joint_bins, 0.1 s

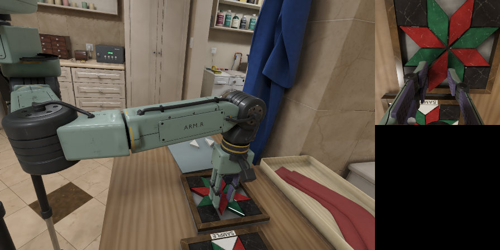R joints 75 93 -84 81 92 -96 -81, 710 -334 53, 0 0 -100, 100 -5 0, 33. Torso joints 617. Base. Camera 468 -664 422, 31 86 -40, 95 -30 10

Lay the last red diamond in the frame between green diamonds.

128 128 128 128 128 128 130 54 128 128 128 128
